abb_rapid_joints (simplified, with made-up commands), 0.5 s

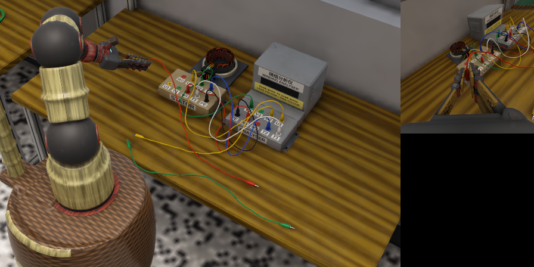R joints -45 30 74 37 -79 59 -32, 670 303 187, 72 -47 -50, -63 -75 -20, 10. Torso joints 398. Base. Camera -552 -735 1511, 57 37 -73, 55 -84 1
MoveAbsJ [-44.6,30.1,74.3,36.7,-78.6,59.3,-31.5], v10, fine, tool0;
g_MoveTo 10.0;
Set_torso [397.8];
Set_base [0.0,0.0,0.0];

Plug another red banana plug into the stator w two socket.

MoveAbsJ [-35.4,44.7,74.4,27.5,-114.6,66.7,-26.8], v300, fine, tool0;
g_MoveTo 0.0;
